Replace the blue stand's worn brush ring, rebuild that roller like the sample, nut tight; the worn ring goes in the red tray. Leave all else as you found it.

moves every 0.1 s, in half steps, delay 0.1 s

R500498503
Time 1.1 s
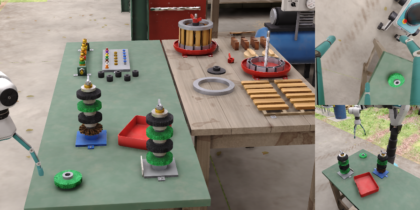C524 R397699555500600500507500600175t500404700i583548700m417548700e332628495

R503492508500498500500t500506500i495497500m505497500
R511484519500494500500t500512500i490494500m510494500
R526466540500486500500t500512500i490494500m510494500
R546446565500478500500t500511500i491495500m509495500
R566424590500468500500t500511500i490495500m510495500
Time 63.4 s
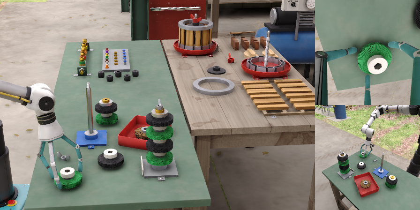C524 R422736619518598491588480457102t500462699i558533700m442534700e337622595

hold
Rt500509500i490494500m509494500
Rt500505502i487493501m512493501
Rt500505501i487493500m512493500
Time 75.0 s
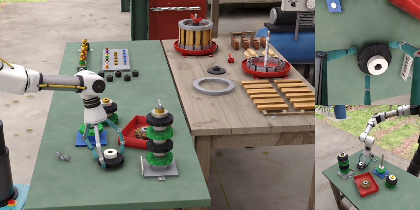C524 R456736652519598490586479454102t500462700i558534700m442533700e371637613

Rt500506501i488492500m513493500
Rt500507501i488493500m511494500
Rt500509500i487494500m513494500
Rt500509500i487495500
Rt500510499i488495500
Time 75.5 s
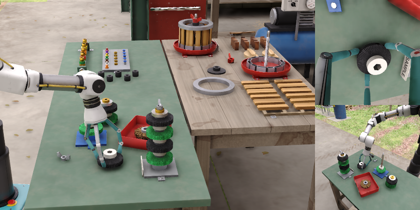C524 R456736652518598490586479454083t500470702i550528700m451528700e371637613

hold
hold
R500488503
R498474504
R497450507
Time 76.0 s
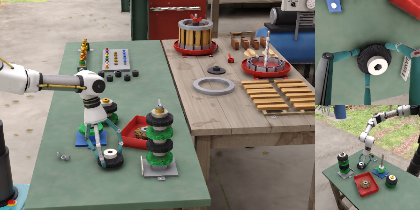C524 R456736652518598490586479454082t500472702i550529700m451529700e371637613

R494426512500498500500
R489400522500496500500
R480380534500494500500
R475368547500492500500
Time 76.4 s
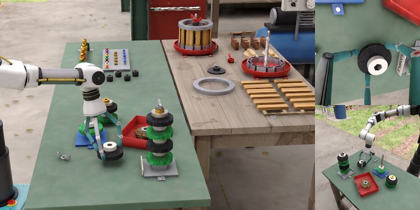C524 R455727653519598490587479455082t500472702i550529700m451529700e371634611

R469364556500492500500
R466364563498490501500e509450491
R464366567498490501500
R464368570498488501500
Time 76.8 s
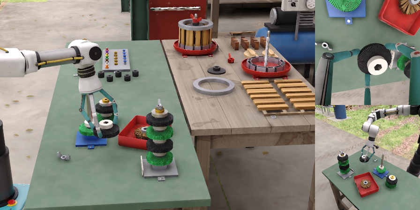C524 R452708661519598491588479458082t500472702i550529700m451529700e371627609

R461370574501488502500
R460370575501488502500
R460372575500488500500
R460386572500488500500
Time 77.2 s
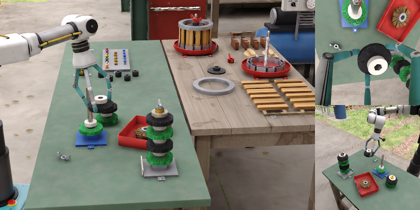C524 R446688671520598492591479464082t500472702i550529700m451529700e374620610

R461404574500488500500
R459434578498486501500
R455460586498486501500
R453482589498484501500
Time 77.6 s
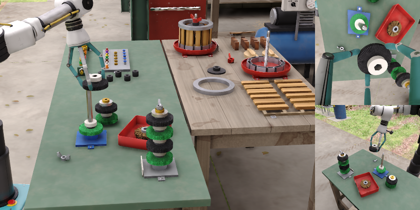C524 R441673682520598494593479470082t500472702i550529700m451529700e379616613

R453492587500486500500
R462498571500488500500
R471500552
R481500533501494502500
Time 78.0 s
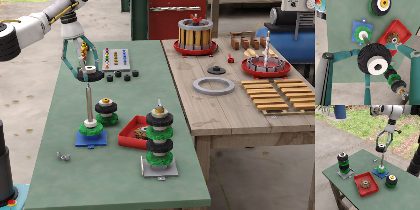C524 R434671695521598495595479477082t500472702i550529700m451529700e386616619

R490500517
hold
hold
hold
